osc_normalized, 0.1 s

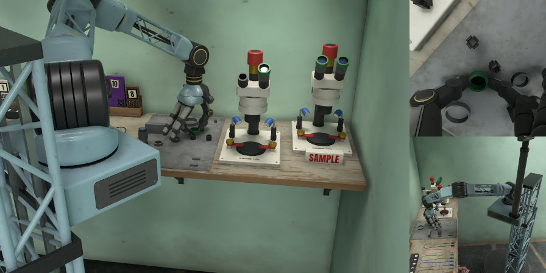R 725 393 27, 0 1 -100, -99 13 0, 31, tips 0 -28 176, 30 115 165, 0 27 178, -30 111 168. Base. Camera -305 -753 717, 62 66 -43, 73 -69 -1

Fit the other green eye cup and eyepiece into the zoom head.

[-0.047, 0.017, 0.108, 0.000, 0.000, 0.000, 0.78, 0.000, 0.000, 0.000, 0.000, -0.011, 0.008, 0.000, 0.000, 0.000, 0.000, 0.000, 0.000, 0.000, 0.000, 0.000]
